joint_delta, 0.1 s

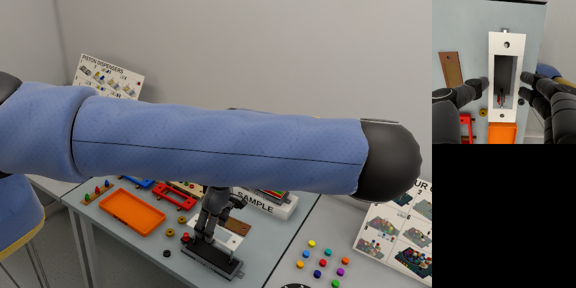R joints 97 65 -123 127 -68 -13 -31, 523 -398 134, -2 -1 -100, -100 1 2, 51, tips 0 -37 176, 15 37 178, -15 37 178. Torso joints 899. Base. Camera -130 -750 948, 72 41 -56, 54 -84 7

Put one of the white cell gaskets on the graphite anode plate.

R496500499498503497499485t500510498i500492499m500492499 B500500500
